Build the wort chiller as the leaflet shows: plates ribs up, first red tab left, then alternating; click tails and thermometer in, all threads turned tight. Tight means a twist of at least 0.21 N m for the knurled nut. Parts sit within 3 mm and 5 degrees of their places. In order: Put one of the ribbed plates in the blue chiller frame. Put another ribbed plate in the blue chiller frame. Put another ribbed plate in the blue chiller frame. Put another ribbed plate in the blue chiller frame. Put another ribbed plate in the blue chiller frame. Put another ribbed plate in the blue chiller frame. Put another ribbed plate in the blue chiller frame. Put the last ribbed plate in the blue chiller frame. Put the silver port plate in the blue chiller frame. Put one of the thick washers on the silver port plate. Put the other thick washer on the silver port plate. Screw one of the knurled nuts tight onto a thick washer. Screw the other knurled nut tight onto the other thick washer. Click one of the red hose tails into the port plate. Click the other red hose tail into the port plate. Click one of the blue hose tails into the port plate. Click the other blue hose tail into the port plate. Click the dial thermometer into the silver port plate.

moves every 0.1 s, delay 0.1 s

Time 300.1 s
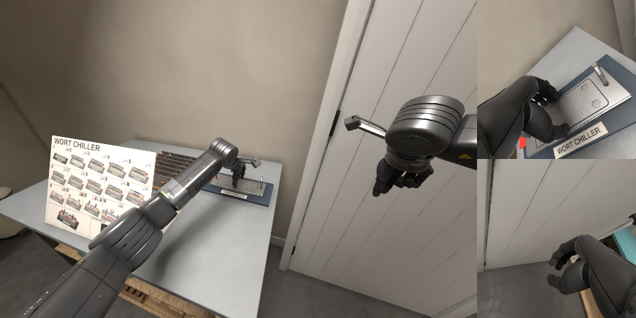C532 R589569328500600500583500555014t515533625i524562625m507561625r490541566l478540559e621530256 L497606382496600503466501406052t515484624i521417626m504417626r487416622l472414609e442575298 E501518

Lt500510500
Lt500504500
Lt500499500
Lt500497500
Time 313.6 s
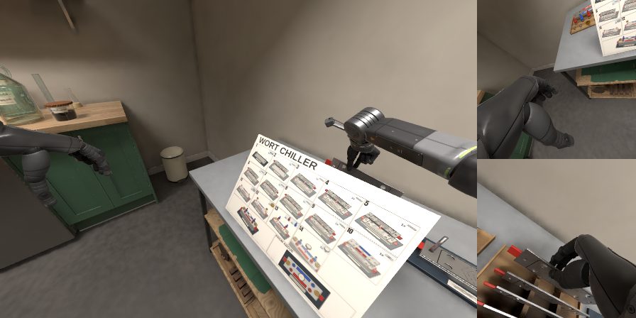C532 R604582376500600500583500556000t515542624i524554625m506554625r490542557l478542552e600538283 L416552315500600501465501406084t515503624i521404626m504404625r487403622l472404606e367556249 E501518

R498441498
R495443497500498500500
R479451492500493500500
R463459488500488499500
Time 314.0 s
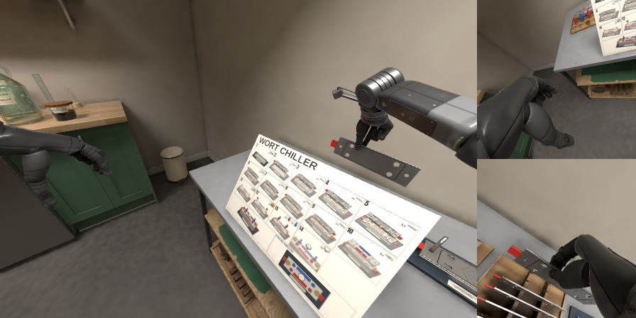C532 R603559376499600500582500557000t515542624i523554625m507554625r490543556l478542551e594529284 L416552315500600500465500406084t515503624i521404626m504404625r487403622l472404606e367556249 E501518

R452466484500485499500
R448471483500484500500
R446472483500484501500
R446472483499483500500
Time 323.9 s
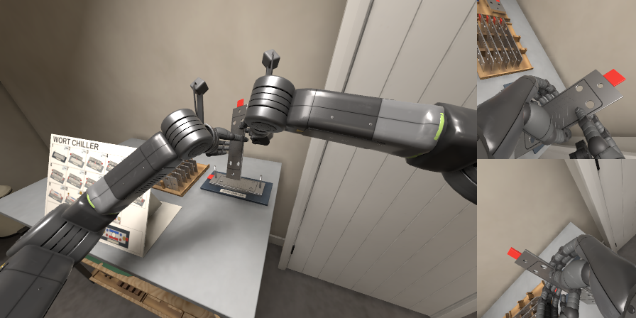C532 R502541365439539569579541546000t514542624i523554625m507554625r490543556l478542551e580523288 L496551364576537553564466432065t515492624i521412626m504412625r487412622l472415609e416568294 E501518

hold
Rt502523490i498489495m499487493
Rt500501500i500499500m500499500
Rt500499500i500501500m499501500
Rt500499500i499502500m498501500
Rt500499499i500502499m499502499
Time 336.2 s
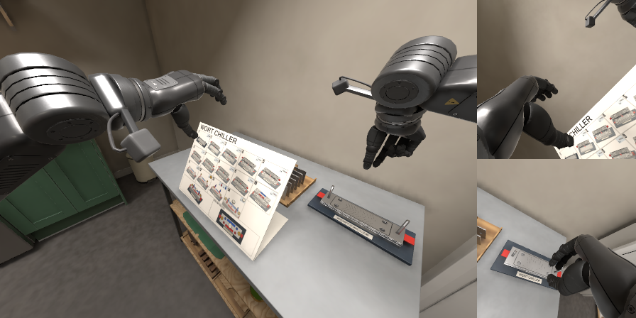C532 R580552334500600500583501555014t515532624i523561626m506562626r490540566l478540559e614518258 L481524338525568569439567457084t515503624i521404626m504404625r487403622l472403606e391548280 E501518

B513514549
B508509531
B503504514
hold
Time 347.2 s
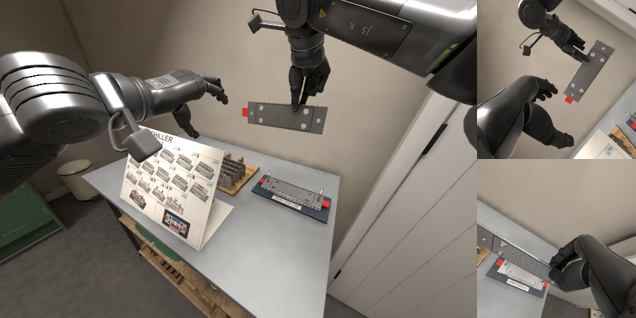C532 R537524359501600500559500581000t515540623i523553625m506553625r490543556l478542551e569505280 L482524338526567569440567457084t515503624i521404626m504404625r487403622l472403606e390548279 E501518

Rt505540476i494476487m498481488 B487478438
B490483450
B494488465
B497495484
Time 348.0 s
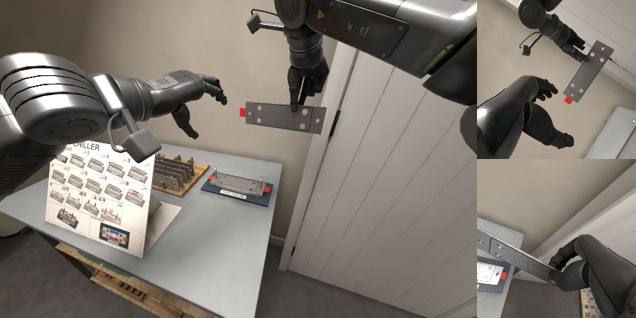C532 R536524360500600500559500581000t515540624i524552625m507553625r490543556l478542551e567506281 L481524338525567569439567457084t515503624i521404626m504404625r487403622l472403606e388548279 E501518

hold
hold
hold
hold
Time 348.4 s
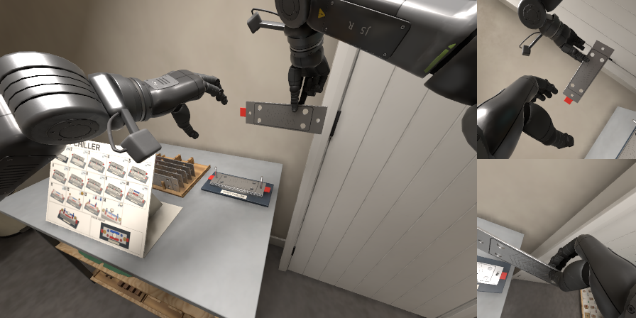C532 R536524360500600500559500581000t515540624i524552625m507553625r490543556l478542551e567505281 L481524338525567569439567457084t515503624i521404626m504404625r487403622l472403606e388548279 E501518

R497504498500499506500 L503503501501501503500
R492512498500498513500 L506507503502501506500
R486524499499496523500 L510514507503502510500
R480534500498495532500 L512519510504503513500
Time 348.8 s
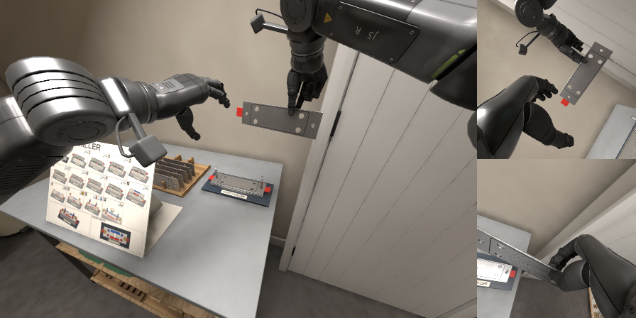C532 R533528360489599500557507582000t515540624i524552625m507553625r490543556l478542551e570507281 L483526339523567570435564459084t515503624i521404626m504404625r487403622l472403606e389548280 E501518

R476542500498494539500 L516526513505504517500
R472546499498493543500 L519530515506505521500
R470548498498492545500 L519533516507505523500
R469549498498492546500 L518533516507505522500
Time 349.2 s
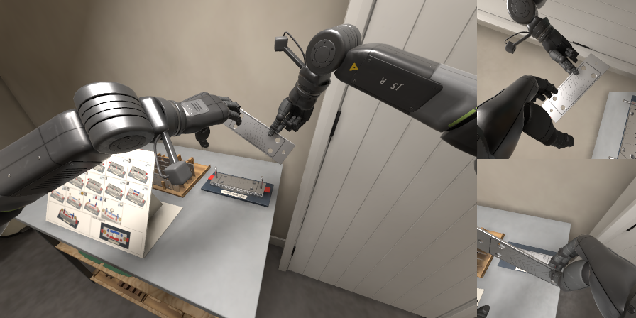C532 R521545359440580493538535585000t515540624i524552625m507553625r490543556l478542551e587522284 L488538345510566574419548467084t515503624i521404626m504404625r487403622l472403606e393548283 E501518

R470546499498493543500 L516529514506505519500
R472542499498494539500 L514524512505504516500
R478531499499496530500 L509516508504502512500e510497506
R484522498499497521500 L506511504503502508500
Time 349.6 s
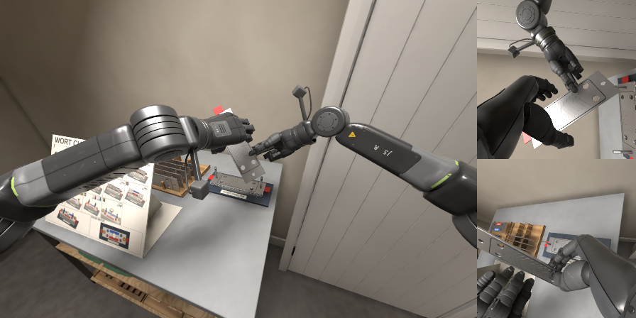C532 R508561359408536484505551586000t515540623i524552625m507553625r490543556l478542551e599549285 L494549351498561579407528476084t515503624i521404626m504404625r487403622l472403606e400549288 E501518

R492509499500499511500 L502504501502501504500
hold
hold
Rt506540476 L500499499
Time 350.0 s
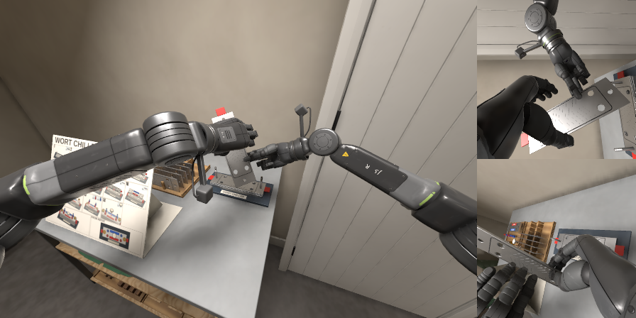C532 R505565359404523483497551586000t515540623i524552625m507553625r490543556l478542551e600559285 L495551353495559580405523477084t515503624i521404626m504404625r487403622l472403606e402548289 E501518

hold
hold
hold
R498498498
hold
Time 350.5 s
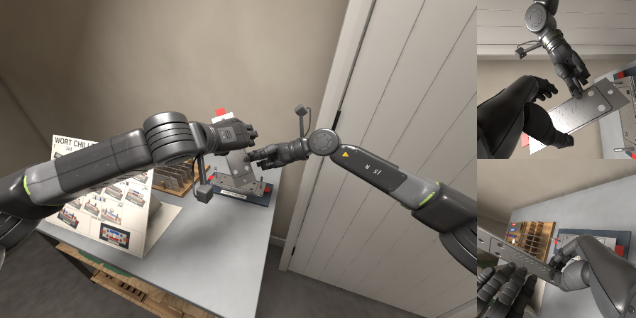C532 R505565359404523483497551586000t515540624i524552625m507553625r490543556l478542551e600559285 L495551353495560580405523477084t515503624i521404626m504404625r487403622l472403606e402548289 E501518

hold
hold
L499503504502499500500
L499508508504498500500
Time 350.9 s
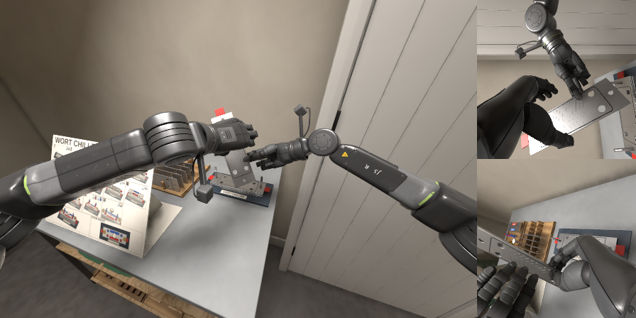C532 R504565359404523483497551586000t515540624i524552625m507553625r490543556l478542551e600559285 L495551353495559580405523477084t515503624i521404626m504404625r487403622l472403606e402548289 E501518

L499512512504498500500
L498510512503498500500
L498509512
L499506509
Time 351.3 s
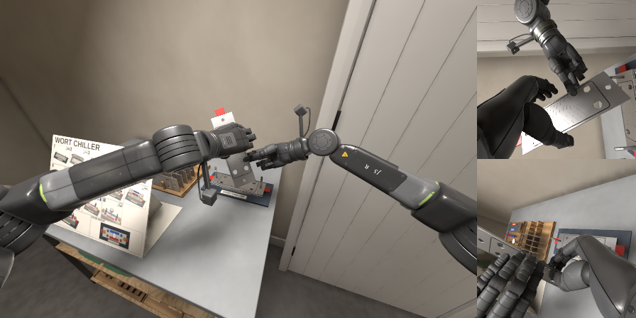C532 R504565359404523483497551586000t515540624i524552625m507553625r490543556l478542551e600559285 L494556358493556583406524475084t515503624i521404626m504404625r487403622l472403606e402552289 E501518

L499503505
hold
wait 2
R500499499 Lt500495500i500504500m500505500r500505500l500505502
L500499499t500489500i500510500m500511500r500511500l501510503
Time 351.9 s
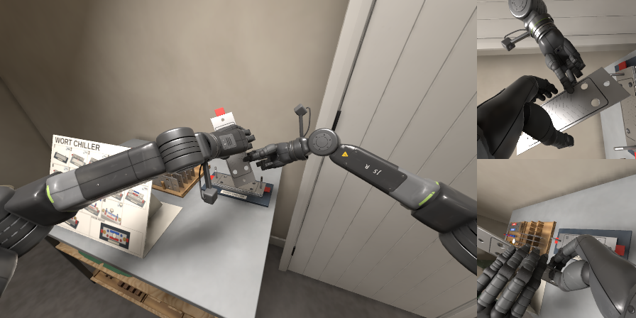C532 R504565359404523483497551586000t515540624i524552625m507553625r490543556l478542551e600559285 L494557360493556583406524475084t515503624i521404626m504404625r487403622l472403606e403553290 E501518

Lt500489500i500511500m500512500r500512500l500510502
Lt500498500i499500500m500501500r500505500l500502500
Lt500494500i499500500m500499499
Rt507540476 Lt500486500i500504500m500501499r500501500
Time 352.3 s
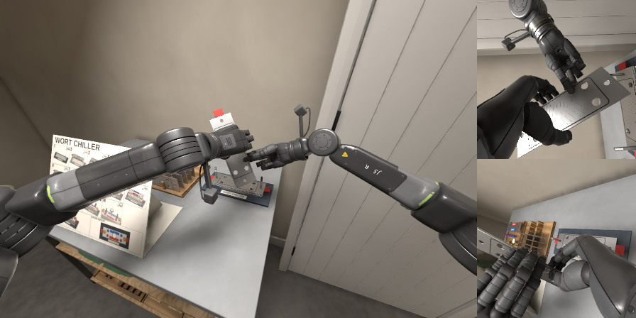C532 R504565359404523483497551586000t515540624i524552625m507553625r490543556l478542551e600559285 L494557360493556583406524476068t515495624i521412626m504413626r487414622l473417611e403553290 E501518

Lt501482500i500508500m500503500
Lm500504500
Lt501482499i500510500m500507500r501503500l499500499
Lt501482498l499500499
Ll499499499
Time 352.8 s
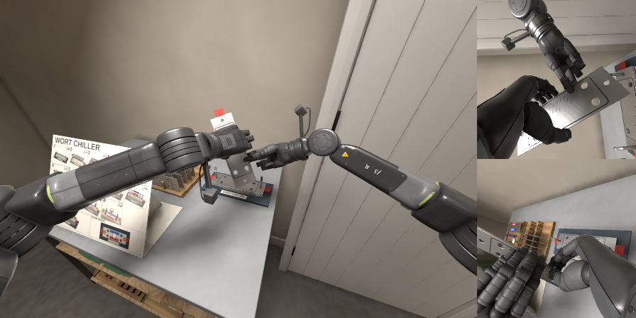C532 R505565359404524483497551586000t515540624i524552625m507553625r490543556l478542551e600559285 L494557360493556583406524475065t515492625i521412626m504412625r487412622l473416611e403553290 E501518

Lr500503500l499497498
hold
Rt505531484i495482491m498485492
Rt501511496i498494497m499495497
Rt500499500i500501500m501500500
Rt500499500m501501500
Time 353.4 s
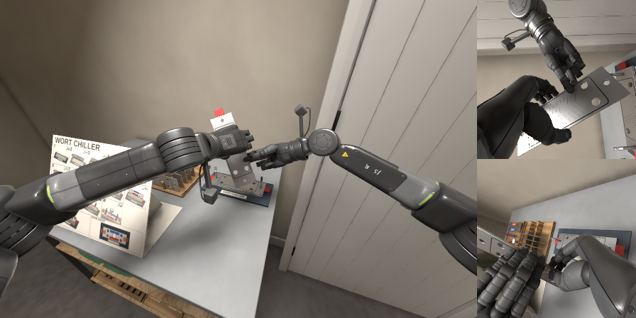C532 R505565359404523483497551586000t515539624i523552625m506553625r490543556l478542551e600559285 L494557360493556583406524475065t515492624i521412626m504412625r488412622l473419611e403553290 E501518

Rt500499500i500502500m500502500
Rt500499500i500502500m500502500
Rt501495500i500507500m500506500r500499501l500499501
Rt501494500m500506500r500497503
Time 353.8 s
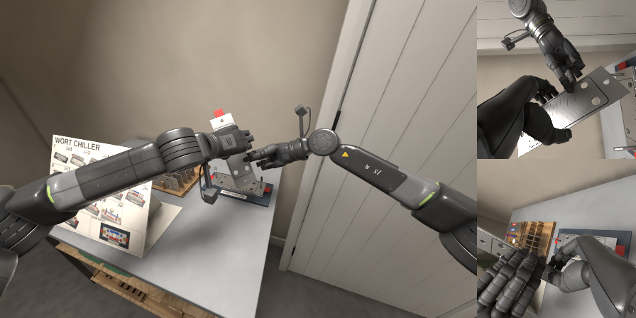C532 R505565359404523483497551586003t515537624i524555625m507556625r490543556l478542551e600559285 L494557360493556583406524475065t516492625i521412626m504412625r488413622l473419611e403553290 E501518

Rt500496500r500498506l501498505
Rt500499500l501499504
R501499499l501499506
R506497500m499500500r500500502
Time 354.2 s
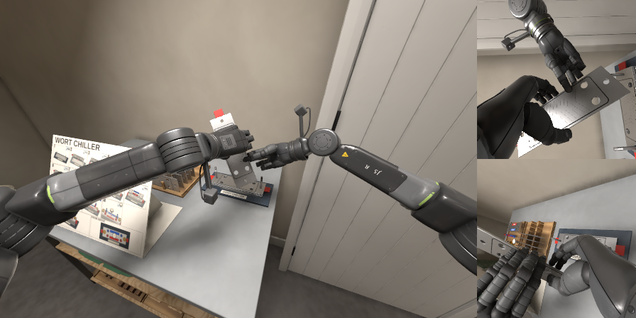C532 R504565359404523483497551586014t515532624i524561626m507561625r490540561l478540555e600559285 L494557360493556583406524475065t516492625i521412626m504412625r488413622l473418611e403553290 E501518

R512496501r500500502l500499503e503497498
R518494502r500500502l500500502
R522493502500500499500r500500502
R523495500499501496500r500500502 L500501502497497498500
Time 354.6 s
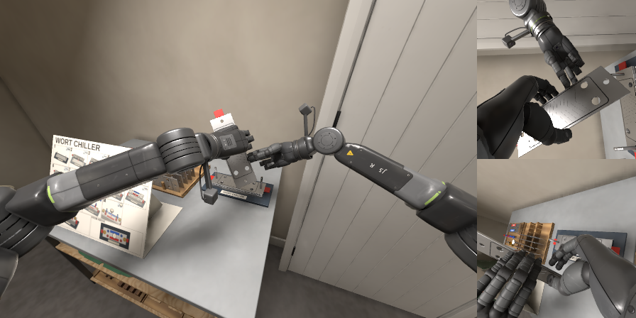C532 R509564360404523483497551586014t515532624i524561626m506561625r490540564l478539559e602558284 L494558360493556583406524476065t516492625i521412626m504412625r488413622l473418611e403553290 E501518

R524497497499503491500 L501503506493494496500t499482499r500503500l499497498
R531499492498506483500 L502507511487489492500
R542499488497509477500 L502510515482486489500
R550499486497510473500 L502513518478483487500
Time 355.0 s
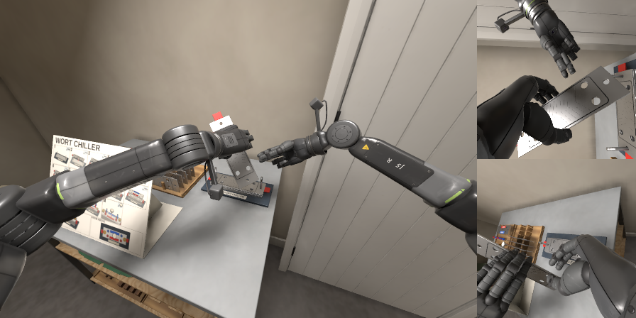C532 R519564359407534486507553585014t515532624i524561626m506561625r490540566l478539560e606554281 L494560363490564576410527466065t516493625i521412626m504413625r487413622l473418611e406554291 E501518

R553500486497511471500 L502514521476481486500
R554500487496511470500 L502515522475480486500
R554500487496511470500e505474488 L501516523475480486500e531497510
R553501487496511469500 L500516523475480486500t498481498m501506499l499497498
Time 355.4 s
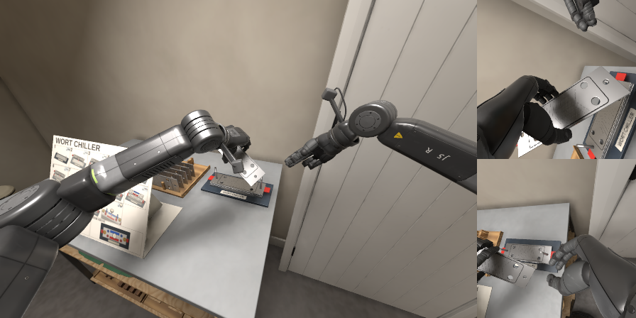C531 R541566355425566497539547579014t515532624i524561626m506561625r490540566l478539560e612543274 L495567370488587548428526436065t516493625i521412626m504413625r487413622l473419611e417554296 E501518

R552501487496511469500 L500517523475480486500
R551501487496511470500 L500518521477481486500
R551502487496511470500 L499520520479482487500
R549502487496511471500 L499524514485487491500
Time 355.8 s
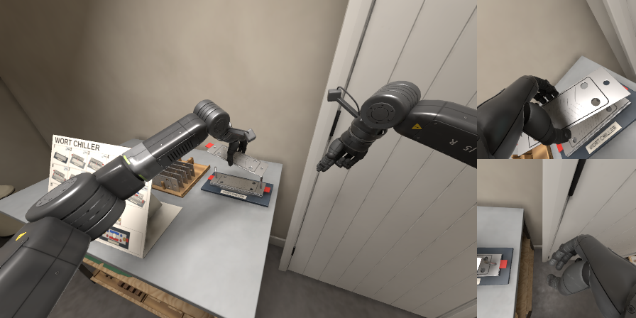C532 R564567350458591502567529569014t515532624i524561626m506561625r490540566l478539560e614535269 L496575378498599513453510413065t515492624i521412626m504412625r487413622l473419611e430553299 E501518

R544502489496510473500 L499526507492493495500
R535502491497508478500 L498524502497497498500
R523501494498505485500e496494502 L498517500
R511500496499502492500 L499508499t501482499l499496498
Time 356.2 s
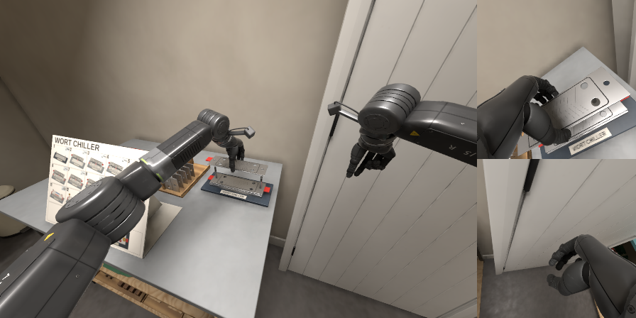C532 R584569346493600501582505557014t515532624i524561626m506561625r490540566l478539560e614532268 L496585382507600497465500406065t514492624i521412626m504412625r487413622l473419611e437556300 E501518

R503499498
hold
hold
hold
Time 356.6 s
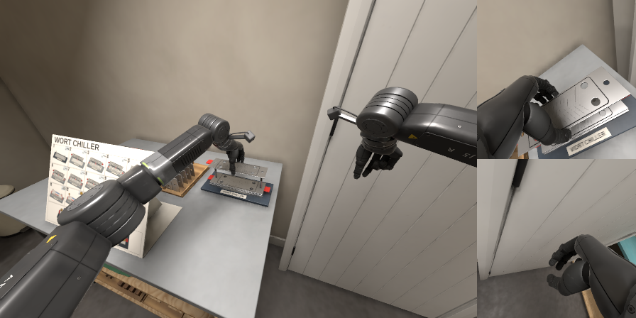C532 R587569345499600500583500556014t515532624i524561626m506561625r490540566l478539560e614531267 L496588382507600498465500406065t515493625i521412626m504412625r487413622l473419611e437558300 E501518

hold
hold
L498498499
hold
hold
L499498498
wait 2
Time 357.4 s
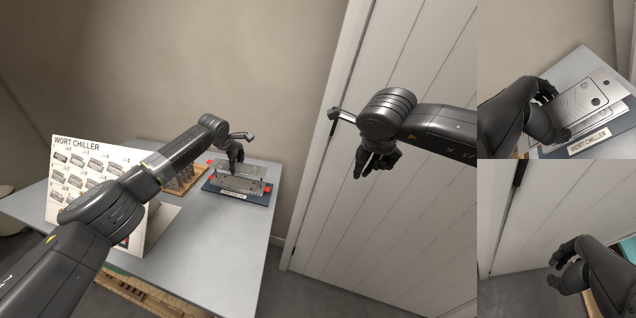C532 R587569345499600500583500556014t515532624i524561626m506561625r490540566l478539560e614531267 L496588382507600498465500406065t515493625i521412626m504412625r487413622l473418611e437558300 E501518

L499503499
L499508499499500500500
L499509499
L499506498
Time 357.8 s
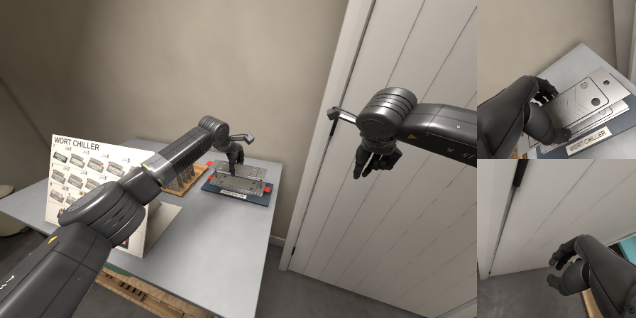C532 R587569345499600500583500556014t515532624i524561626m506561625r490540566l478539560e614531267 L496590382507600497465499406065t515493625i521412626m504413625r487413622l473418611e437559300 E501518

L499504498
L499503498
L499502499
hold
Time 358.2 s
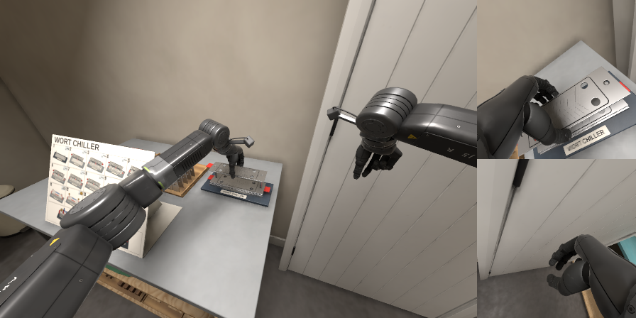C532 R587569345499600500583500556014t515532624i524561626m506561625r490540566l478539560e614531267 L496592382507600497465499406065t515493625i521412626m504413625r487413622l473418611e436560300 E501518

hold
hold
L499506499
L499515499
L499522498
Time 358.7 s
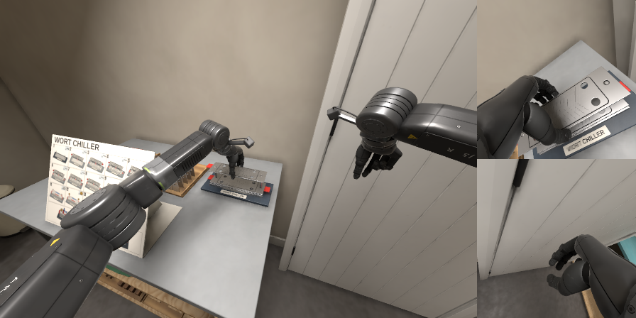C532 R587569345499600500583500556014t515532624i524561626m506561625r490540566l478539560e614531267 L496593382507600497465499406065t515493625i521412626m504413625r487413622l473418611e436561300 E501518

L499522498e499509499
L499521499501500500500
L499519499
L499512498
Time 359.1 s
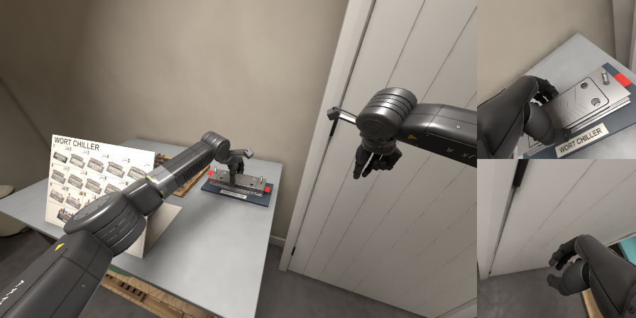C532 R587569345499600500583500556014t515532624i524561626m506561625r490540566l478539560e614531267 L496603382507600497465500406065t515493625i521413626m504413625r487413622l473418611e435565299 E501518

hold
Lt501481499l500498498
hold
L499499499
Lt501491500i500505500m500503500r500502500l499495499
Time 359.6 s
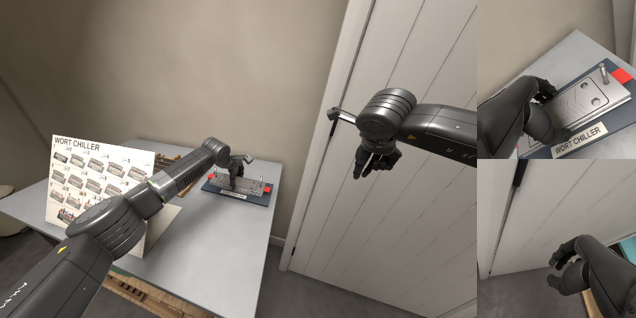C532 R587569345499600500583500556014t515532624i524561626m506561625r490540566l478539560e614531268 L496606382506600498465500406065t515492625i521412626m504413625r487413622l474419611e435567299 E501518

Lt499500500i499500500m500501500r500501500l499499500
Lt500501500i500499500m500499500r500499500l500499500
Lt500501500i500498500m500498500r500498500l500499500
Lt500501500i500498500m500497500r500497500
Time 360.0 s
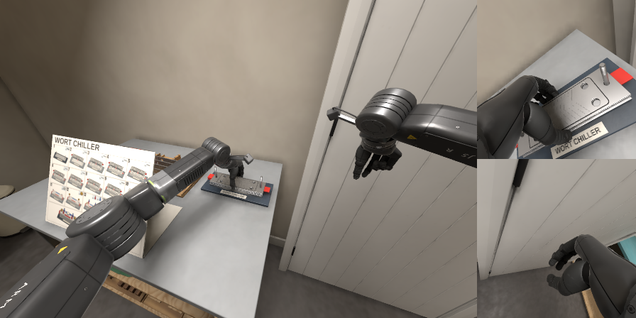C532 R587569345499600500583500556014t515532624i524561626m506561625r490540566l478539560e614531268 L496606382506600497465500406069t515495625i521411626m504411625r487411622l473416611e435567299 E501518

Lt500502500i500497500m500497500r500496500l500497499
Lt500508500i500493500m500493500r500493500l499491497
Lr500494500l500491497
Li500497500l499490496
Ll499492497
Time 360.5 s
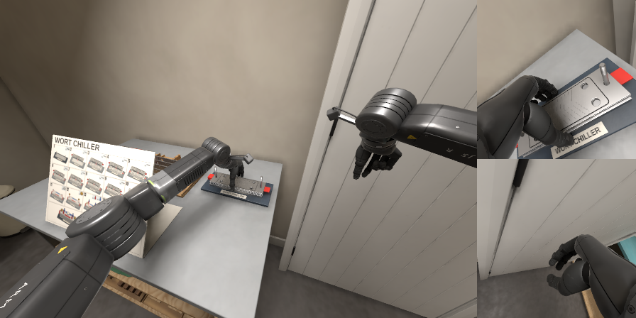C532 R587569345499600500583500556014t515532624i524561626m506561625r490540566l478539560e614531268 L496606382506600497465500406083t515502625i521404626m504404625r487404622l473410609e435567299 E501518

hold
hold
L499493499l500498499
L499483499
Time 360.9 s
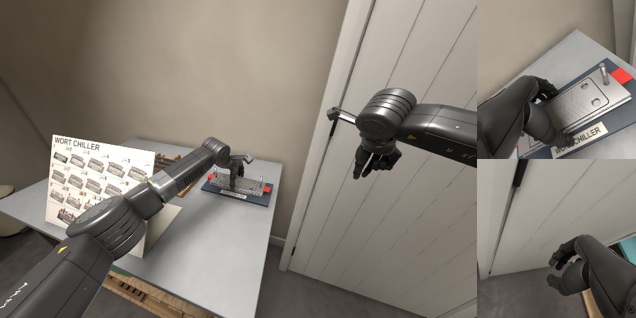C532 R587569345499600500583500556014t515532624i524561626m506561625r490540566l478539560e614531268 L496606382506600497465500406084t515503625i521404626m504404625r487404622l472404606e435567299 E501518

L499467499
L499454498
L498445497500499499500
L496443495499496496500
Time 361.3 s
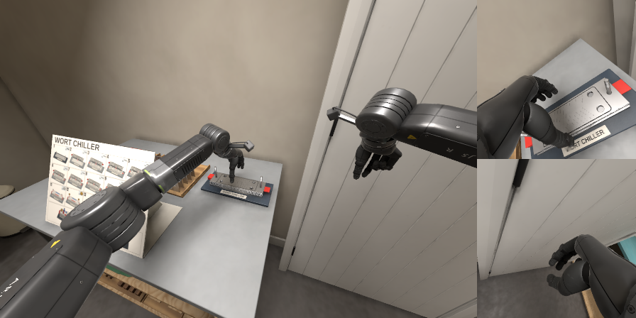C532 R587569345499600500583500556014t515532624i524561626m506561625r490540566l478539560e614531268 L496593382507600498465500406084t515503625i521404626m504404625r487404622l473405607e436562299 E501518

L491444489499490490500e486477500
L483445482498483482500
L477447476497478476500
L475447474496475473500
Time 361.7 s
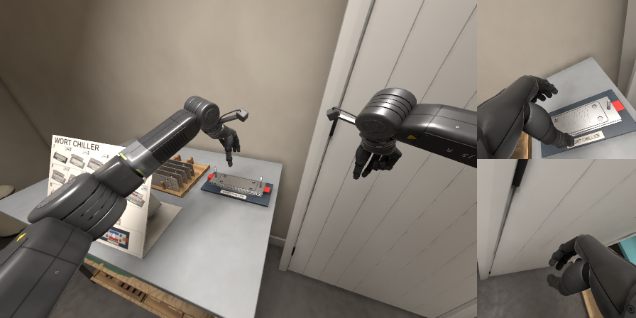C532 R587569345499600500583500556014t515532624i524561626m506561625r490540566l478539560e613531268 L492570377524597498481503402084t515503625i521404626m504404625r487404622l473405607e429553299 E501518

L476448473495474473500
L478449473495475473500
L478449472496474473500e470496488
L478449472496474473500e473494488
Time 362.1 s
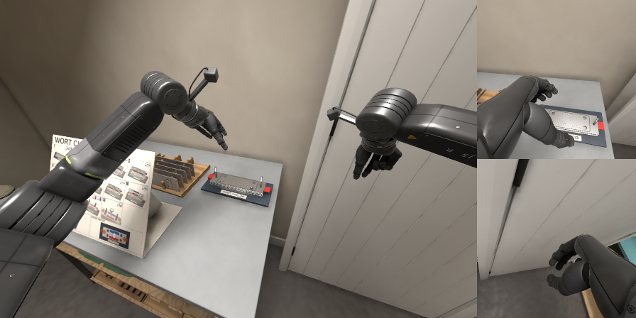C532 R587569345499600500583500556014t515532624i524561626m506561625r490540566l478539560e614531268 L485549367557582508517498402084t515503625i521404626m504404625r487404622l473405607e413554295 E501518

L478448471496474472500
L479450472495475473500
L480450473496476473500
L482452474496477475500
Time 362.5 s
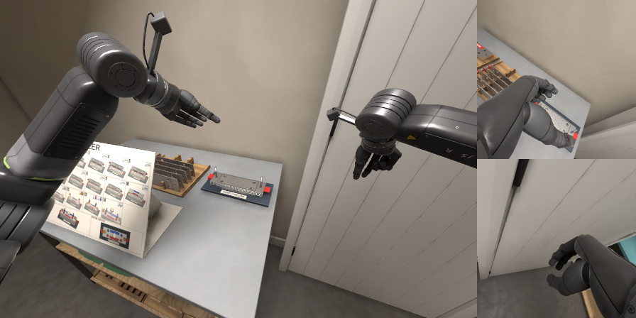C532 R587569346499600500583500556014t515532624i524561626m506561625r490540566l478539560e614531268 L477528357577557529547480414084t515503625i521404626m504404625r487404622l473405607e404551290 E501518

L484460477497480478500
L489469482498485484500
L493482489498491490500
hold
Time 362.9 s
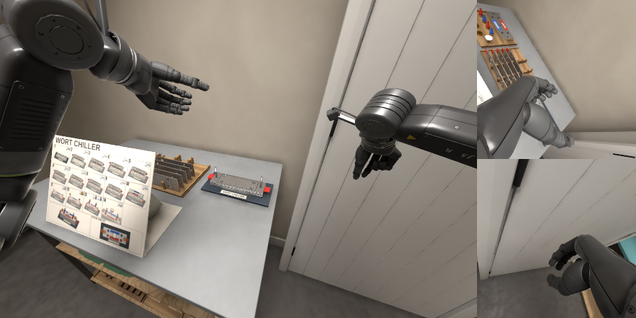C532 R587569346499600500583500556014t515532624i524561626m506561625r490540566l478539560e614531268 L472513350580536548560463429084t515503625i521404626m504404625r487404622l473405607e402547289 E501518

hold
hold
L500498499
B500501501
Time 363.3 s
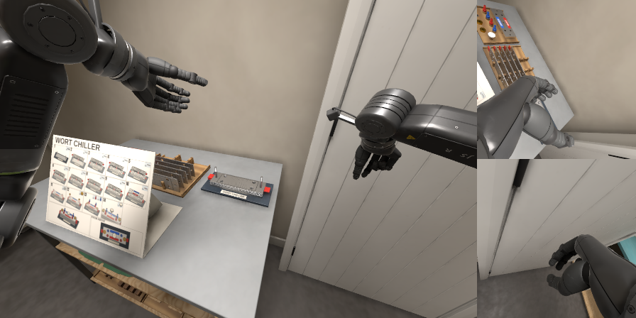C532 R587569346499600500583500556014t515532624i524561626m506561625r490540566l478539560e614531268 L471512349580535549560461430084t515503625i521404626m504404625r487404622l473405607e402546289 E501518

B503507510
B509518525
B515531544
B519541558
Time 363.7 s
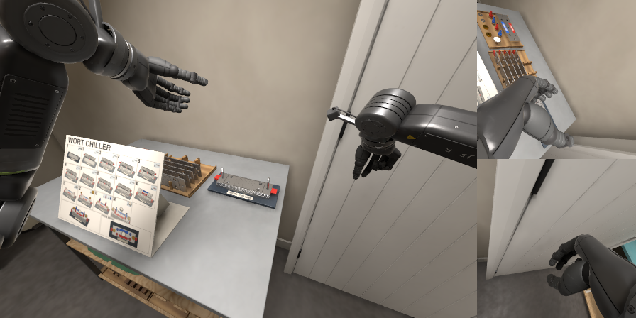C531 R586569346499600501583501556014t515532624i524561626m506561625r490540566l478539560e614531267 L471511350580536549560462430084t515503625i521404626m504404625r487404622l473405607e403546291 E501518

B522548567
L498498497 B523549568
L502497495501500500500 B521545563
B516537551
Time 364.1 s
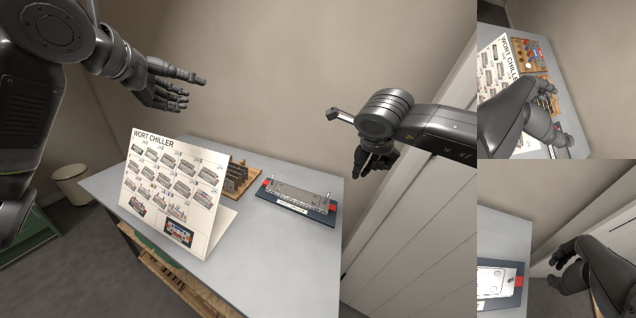C532 R587569345500600500583500556014t515532624i524561626m506561625r490540566l478539560e618531264 L471512349580535549560461430084t515503625i521404626m504404625r487404622l473405607e407546289 E501518

L504497496 B511525535
B506512518
B506507513
B513513523
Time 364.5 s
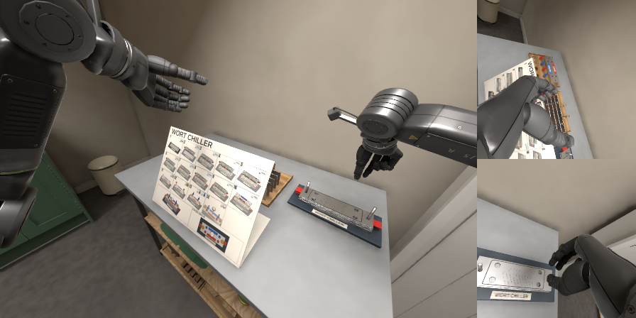C532 R588569345500600500583500556014t515532624i524561626m506561625r490540566l478539560e616531267 L472512349580535549560461430084t515503625i521404626m504404625r487404622l473405607e404546289 E501518

B523525542
B531535557
R490498504499500498500 B535541566
B535541567
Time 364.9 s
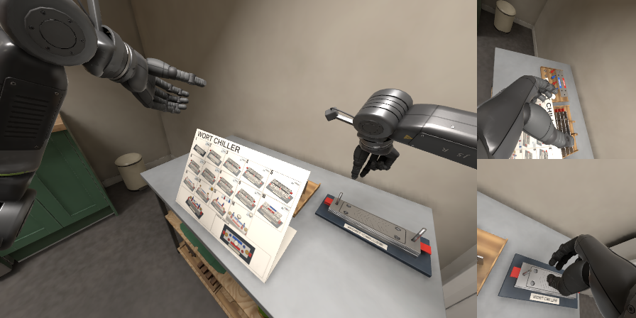C531 R586569346499600500583500556014t515532624i524561626m506561625r490540566l478539560e616531264 L470512350580535549560461430084t515503625i521404626m504404625r487404622l473405607e405547289 E501518

B532537561
B526530549
R504498495 B517520533
hold
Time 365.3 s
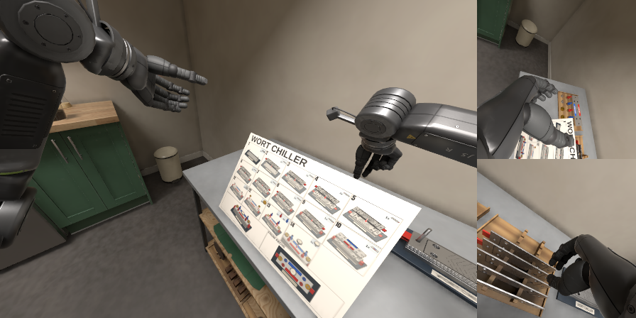C532 R587569345500600500583500555014t515532624i524561626m506561625r490540566l478539560e616530265 L471512349580535549560461430084t515503625i521404626m504404625r487404622l473405607e405546288 E501518

hold
hold
hold
hold
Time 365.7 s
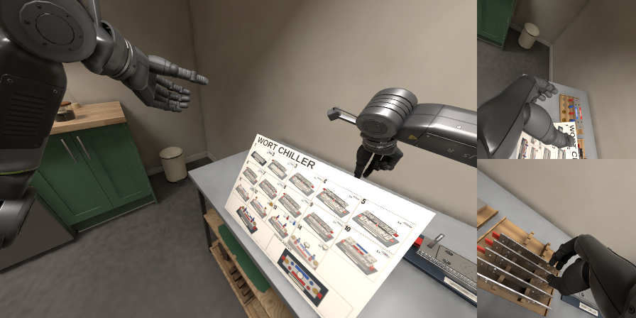C531 R587569345500600500583500555014t515532624i524561626m506561625r490540566l478539560e613531268 L472511349580535549560462430084t515503625i521404626m504404625r487404622l473405607e402546290 E501518

hold
hold
hold
hold
